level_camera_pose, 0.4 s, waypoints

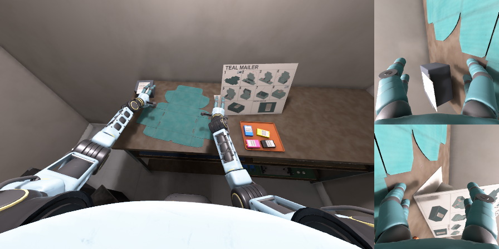R 187 583 506, 20 44 88, 9 -90 43, 112, tips 19 -66 131, 19 66 131, -19 66 131, -19 -66 131. L -235 584 617, 26 44 86, -12 90 -42, 112, tips 19 65 132, 19 -66 131, -19 -66 131, -19 64 132. Base. Head 4 56. Camera 1454, 0 83 55, 100 0 0
R547646377520544588509410543112t500500500i500500500m500500500r500500500 L441646404526544586488590458112t500500500i500500500m500500500r500500500 B500500500 E500500

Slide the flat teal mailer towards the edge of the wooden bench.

R545646374519544588509410543112 L440647400526544586488590458112t500503499r500504499
